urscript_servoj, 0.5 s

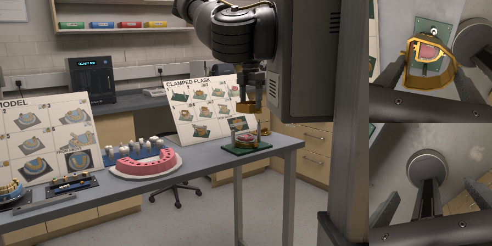R joints 132 20 -85 141 -67 39 -139, 295 -112 341, 0 0 -100, 0 -100 0, 110. L joints 113 24 -115 115 -67 13 -59, 476 173 178, 1 0 -100, -85 -53 0, 80. Torso joints 787. Base. Camera -603 312 380, 96 11 -24, 10 -99 -6
servoj([2.3073, 0.3453, -1.4779, 2.4594, -1.1666, 0.6773, -2.4174]) # right
rq_move(0) # right
servoj([1.9763, 0.4103, -2.0065, 2.0030, -1.1766, 0.2224, -1.0289]) # left
rq_move(70) # left
set_torso([0.787])
set_base([0.000, 0.000, 0.0000])

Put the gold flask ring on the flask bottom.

servoj([2.3124, 0.3458, -1.4735, 2.4621, -1.1644, 0.6825, -2.4117]) # right
servoj([1.7938, 0.4402, -2.0599, 2.0085, -1.1330, 0.0180, -1.0461]) # left
rq_move(94) # left
set_torso([0.786])
set_base([0.000, 0.000, -0.0001])
